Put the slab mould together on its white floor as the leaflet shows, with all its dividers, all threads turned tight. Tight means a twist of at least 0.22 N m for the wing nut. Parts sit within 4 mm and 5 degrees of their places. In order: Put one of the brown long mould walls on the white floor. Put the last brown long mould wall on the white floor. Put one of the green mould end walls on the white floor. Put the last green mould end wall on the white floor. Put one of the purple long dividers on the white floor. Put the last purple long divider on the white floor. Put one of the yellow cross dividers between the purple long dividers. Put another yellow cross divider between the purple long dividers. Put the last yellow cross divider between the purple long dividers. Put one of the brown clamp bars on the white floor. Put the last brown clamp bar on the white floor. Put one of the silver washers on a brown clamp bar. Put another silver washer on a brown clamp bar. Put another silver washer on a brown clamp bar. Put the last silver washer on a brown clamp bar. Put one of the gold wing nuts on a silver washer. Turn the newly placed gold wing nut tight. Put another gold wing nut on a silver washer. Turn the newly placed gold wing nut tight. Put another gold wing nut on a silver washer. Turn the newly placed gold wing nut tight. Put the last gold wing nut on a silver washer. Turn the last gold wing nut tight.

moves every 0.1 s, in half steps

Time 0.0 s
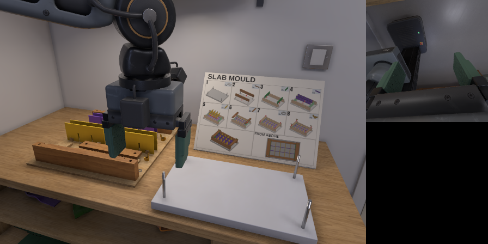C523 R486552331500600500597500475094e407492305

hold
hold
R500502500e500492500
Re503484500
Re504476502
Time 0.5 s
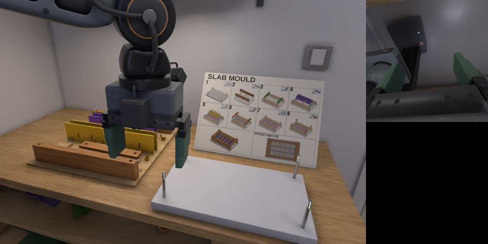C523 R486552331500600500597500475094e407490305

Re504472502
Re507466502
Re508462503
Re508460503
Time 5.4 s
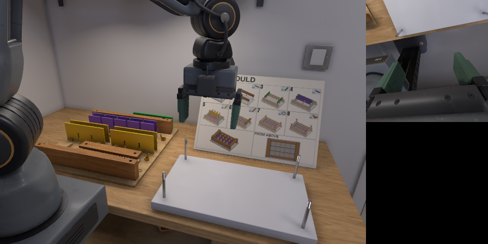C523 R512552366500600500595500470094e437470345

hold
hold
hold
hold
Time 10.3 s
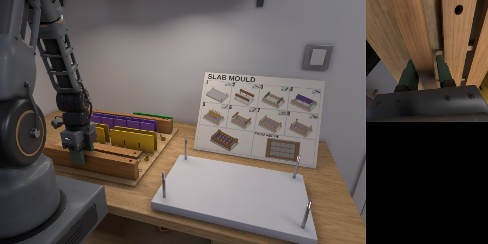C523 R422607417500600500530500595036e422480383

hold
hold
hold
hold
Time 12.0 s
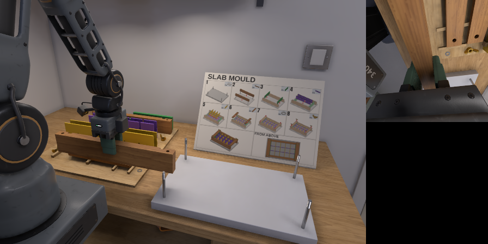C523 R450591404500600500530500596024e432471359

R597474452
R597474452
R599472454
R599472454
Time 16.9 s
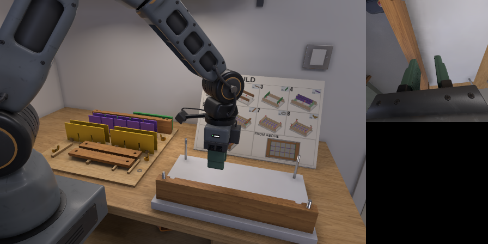C523 R519585381500600500530500595030e461480356

R450500594
R449502595
R449504595
R449504595
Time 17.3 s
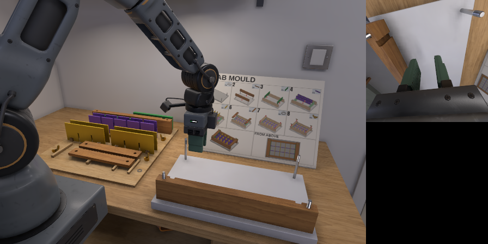C523 R509585401500600500530500595030e457480364

R449502592
R449502595
R449502595
R449504595
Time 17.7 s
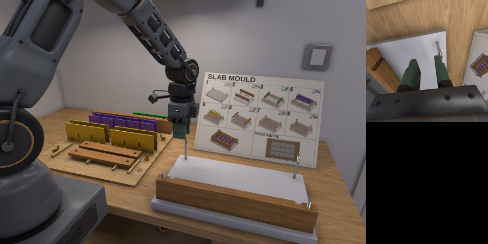C523 R498586421500600500530500595030e454482373

R449504595
R450504594
R450502594
R449502595
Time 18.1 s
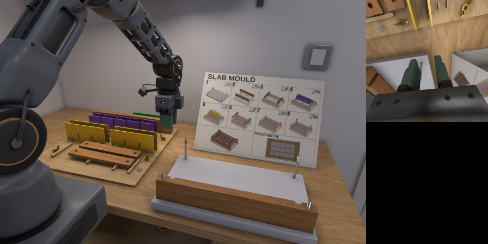C523 R487586441500600500530500595030e451486383

R449502595
R449504592
R449502595
R449502595
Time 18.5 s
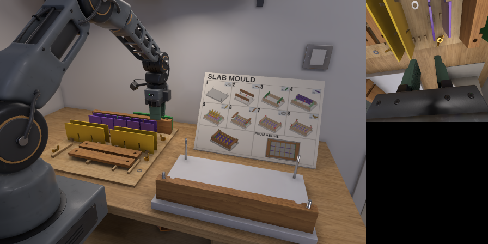C523 R476587461500600500530500595030e447494393

R449502595
R449504592
R450504594
R450504594
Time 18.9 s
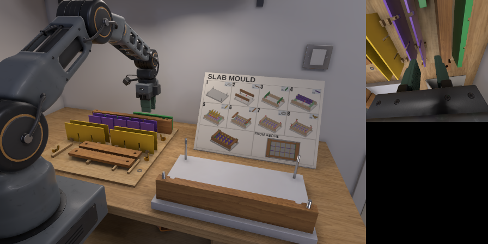C523 R465587481500600499530501595030e443505404

R455506581
R466512563
R480514540
R492508518
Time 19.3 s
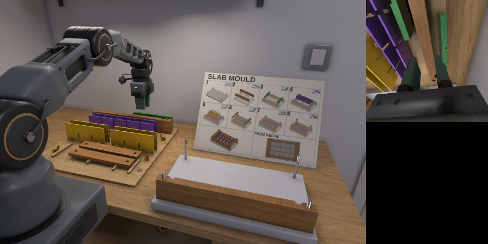C523 R459590493500600499530501595030e440520413

hold
hold
R500502500500498500500
hold
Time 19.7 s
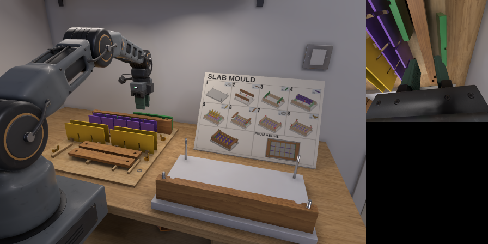C523 R459590493500600500529500596030e440521413

R500500500
R501508499
R501524499
R500538500
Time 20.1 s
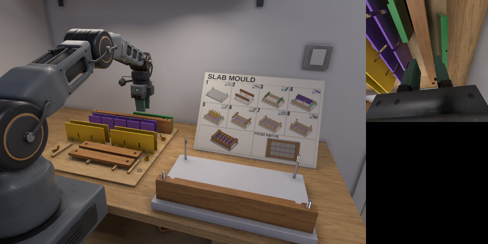C523 R459593493500600500529500596030e440522413

R500544500
R500542500
R500542500
R500540500
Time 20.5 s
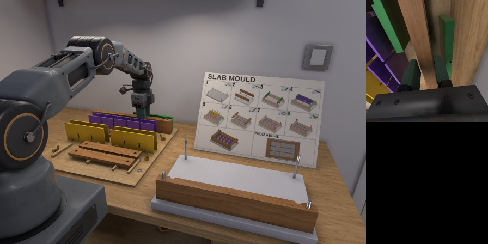C523 R459601493500600500529500596030e440526415

R500540500
R500530500
hold
hold
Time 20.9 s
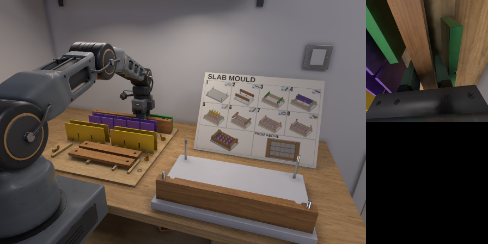C523 R459607493500600500529500596030e440530415

R500498500500500500470
hold
hold
hold
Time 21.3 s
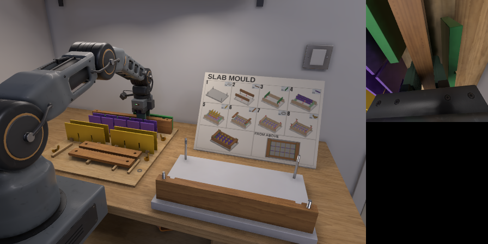C523 R459607493500600500529500596024e440530415

hold
hold
R501496499
R500474500
R500448497
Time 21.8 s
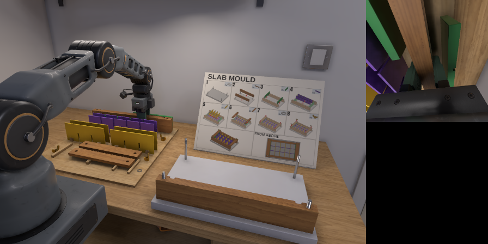C523 R459604493500600499529500596024e440529415

R502422490501508501500
R507410478501518501500
R509416465501528501500
R511432455501534501500
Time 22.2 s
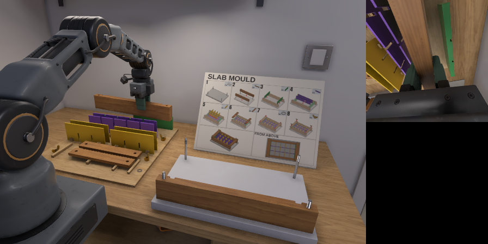C523 R460587487500600500543500590024e440514410

R511444452500538503500
R512446454499538501500
R512446454499536501500
R514444453501536501500
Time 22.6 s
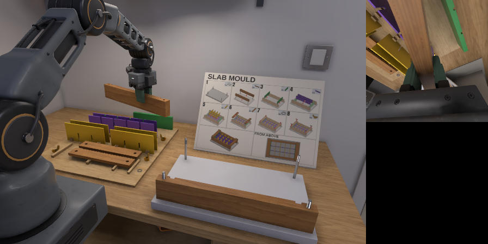C523 R463576477500600500566500575024e440501402

R514446453501536501500
R511446452500538500500
R511446452499538501500
R512446454501536501500
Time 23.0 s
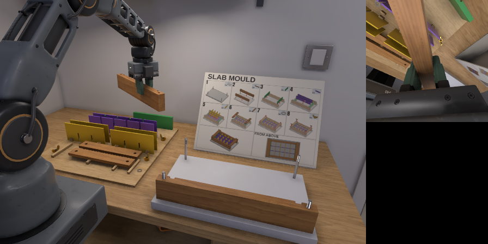C523 R465565467500600499585500553024e440490393

R512446454501536501500
R512446454501538501500
R512448454500536500500
R512448454500536500500
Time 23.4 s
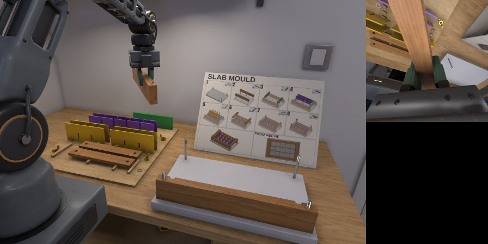C523 R468555457500600500596500528024e439483383

R514448453501536501500
R514448453501538501500
R516454455500538500500
R516460458500536500500
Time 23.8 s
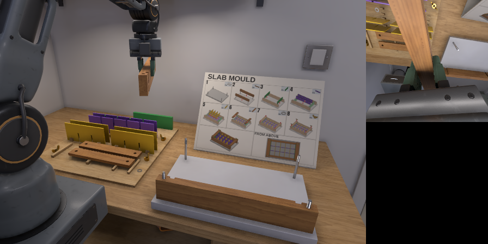C523 R471545448500600499600500500024e438477374

R519468461501536499500
R523474463503536500500
R526480466501538501500
R528486469500538500500
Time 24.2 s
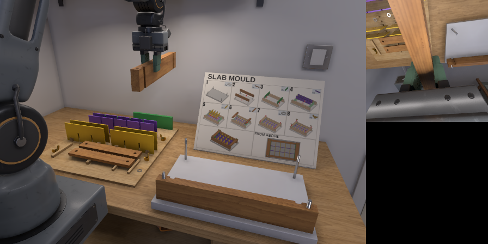C523 R475541441499600500597501476024e437474368

R531494472501536499500
R533500470501536499500
R535506473500536500500
R538510476500538500500
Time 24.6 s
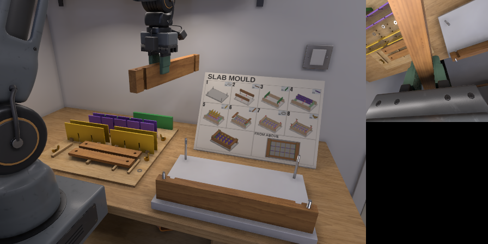C523 R483541434499600499585500448024e438474365

R539514478501536499500
R541520479501536499500
R542526481501536499500
R545530484501538499500
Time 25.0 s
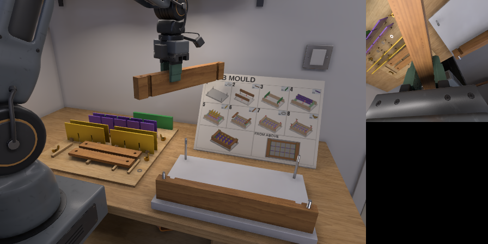C523 R492546430499600500567500426024e442475366

R545532484501538499500
R545532484501536499500
R545532484501536499500
R548532484501536499500
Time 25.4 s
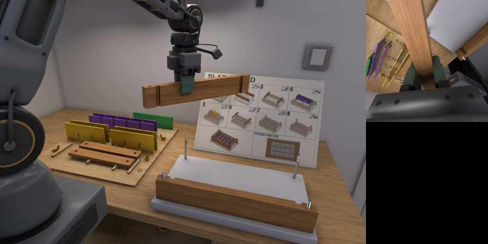C523 R500553427499600500548501412024e447477367

R548532484500536500500
R546532485500536497500
R546534485500538497500
R545532484500538497500
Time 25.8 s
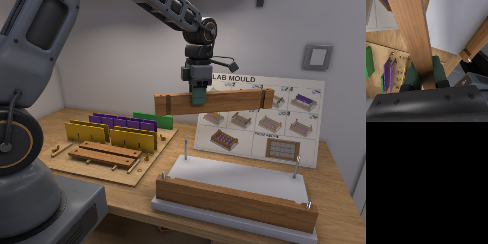C523 R510560424499600500522500402024e453480370

R546532482501536499500
R546534482501536499500
R545534484500536500500
R546532485499536499500
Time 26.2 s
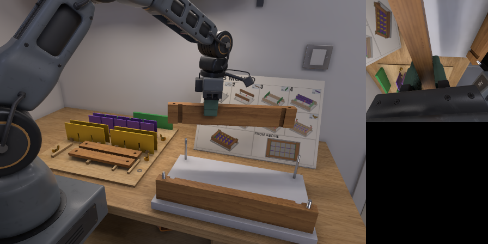C523 R521569420498600500491500400024e460485371

R545534484500536497500
R540536485500534497500
R527544491500522497500
R513548496499510499500
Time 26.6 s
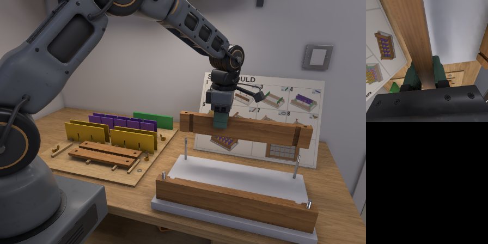C523 R528578418499600500471500404024e467490373

R503532497
hold
R500496500
hold
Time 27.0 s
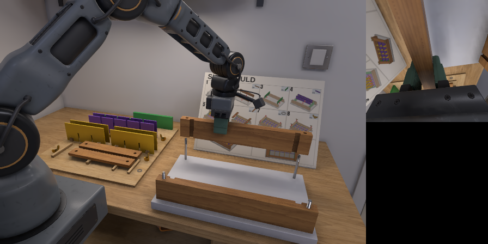C523 R529580417499600500470500405024e468492374

R499500501500500497500
R497506500
R497510500
R500516500
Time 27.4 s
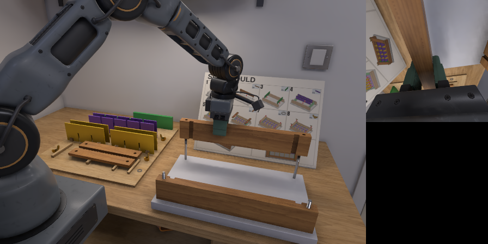C523 R528583417500600500470500405024e468492374

R501518501
R500526500
R500536500
R500546500
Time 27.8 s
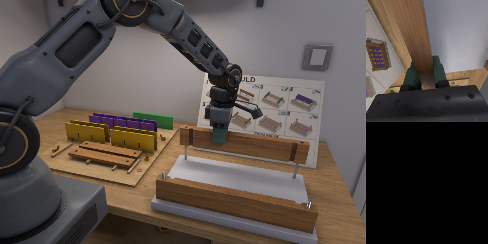C523 R528589418500600500470500405024e470495375

R500550500
R500552500
R500546500
R500536500
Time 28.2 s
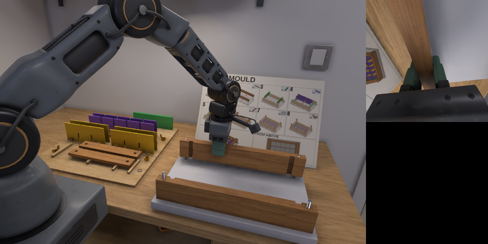C523 R528600418500600500470500405024e474499378

R500524500
R500512500
hold
hold
R500502500500500500512
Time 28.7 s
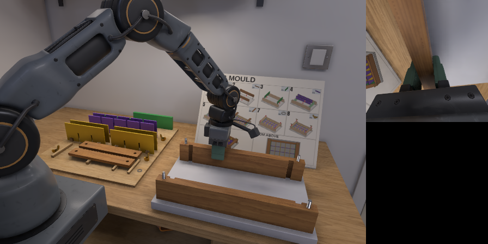C523 R528603418500600500470500405024e475501378

hold
hold
hold
hold
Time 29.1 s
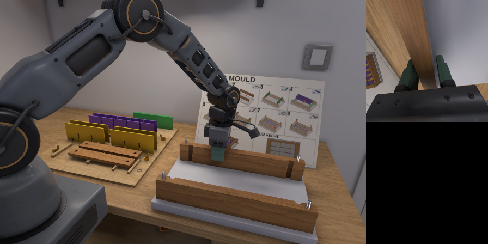C523 R528603418500600500470500405036e475501379

hold
R500486500
R500460500
R491438505500500500481
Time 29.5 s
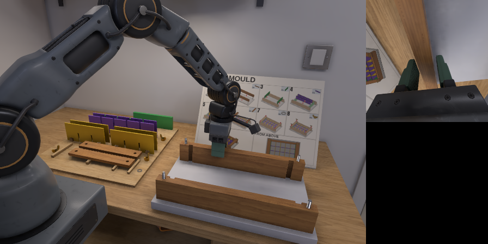C523 R528599418500600500470500405036e474500378

R477426516
R455432533
R431450552
R416468563
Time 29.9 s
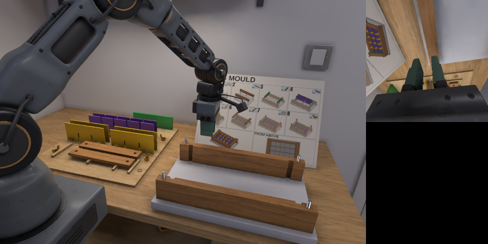C523 R520586424500600500470500405020e465492377

R412476567
R410480568
R410484568
R410490568
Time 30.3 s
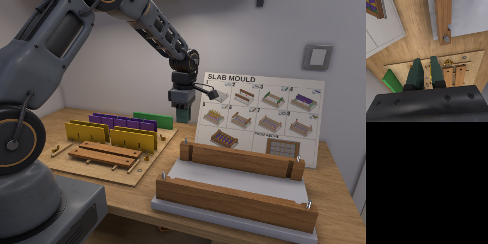C523 R498581440500600500470500405017e456488382

R409496566
R409498566
R410500568
R410502568
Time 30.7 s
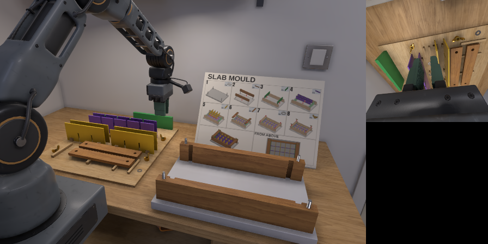C523 R479581454500600500470500405017e448489388

R410502568
R410502568
R410502568
R409502566
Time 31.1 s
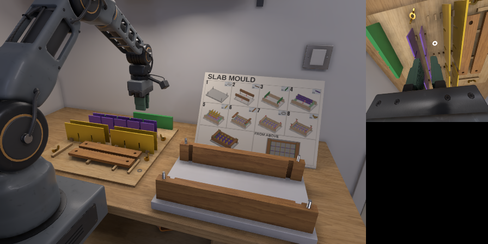C523 R460581468500600500470500405017e440493395

R409502566
R409504566500498500500
R410504568
R412502567
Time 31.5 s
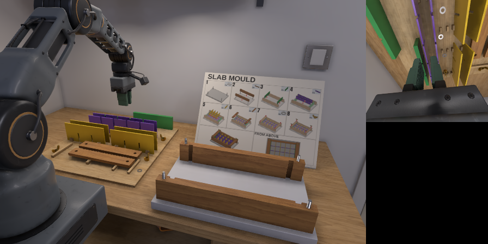C523 R441582482500600499471500404017e432500404

R412502567
R422506557
R441514542
R466514525
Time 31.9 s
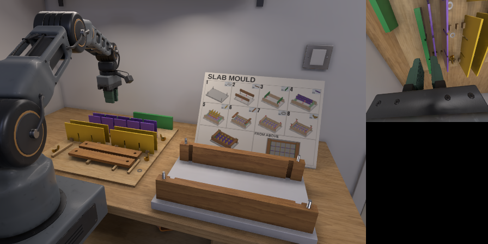C523 R427583492500600499471499404017e425512411

hold
hold
hold
R500500500
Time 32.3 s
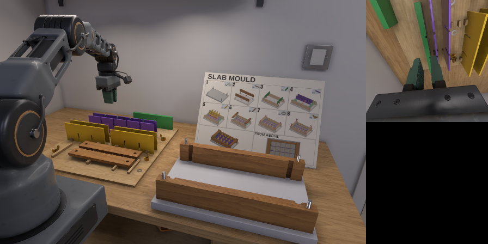C523 R425584494500600500471500404017e424514412

R500510500
R501528501
R501542501
R501546501
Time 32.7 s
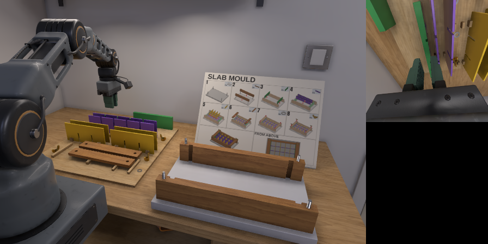C523 R426590494500600500471500404017e424516413

R500540500
R500532500
R500526500
R500524500
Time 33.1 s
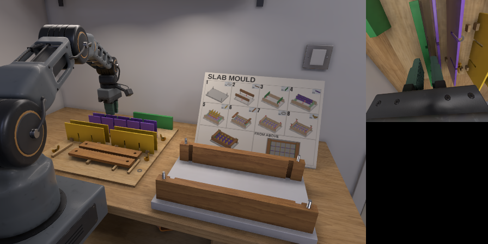C523 R426597494500600500471500404017e424519414

R500518500
hold
hold
hold
R500504500
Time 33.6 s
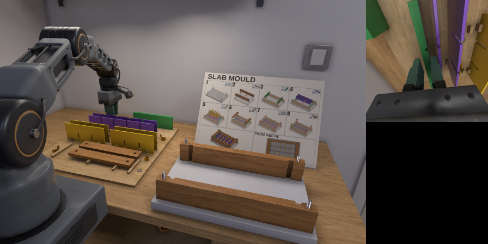C523 R425599494500600500471500404017e424521415

R500508500
R500510500
R500510500
R500510500
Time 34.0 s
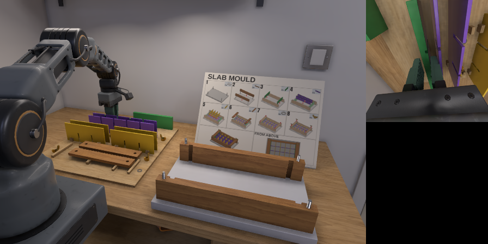C523 R425601494500600500471500404017e424522415

hold
hold
R501498499500500500483
hold
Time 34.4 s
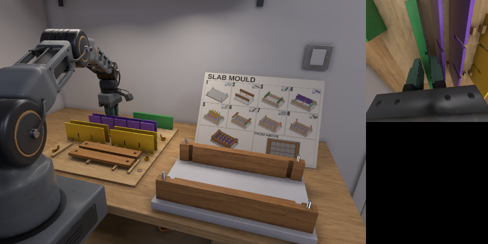C523 R425602494500600500471500404017e424522415

hold
hold
hold
hold
R500496500
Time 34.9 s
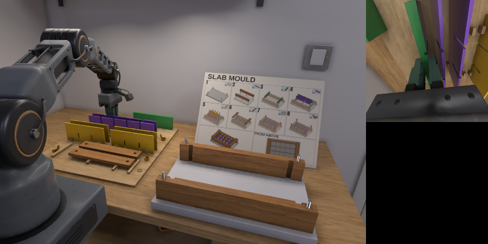C523 R426602494500600500471500404011e424522415

R500476500
R500450500
R500424500
R501406499
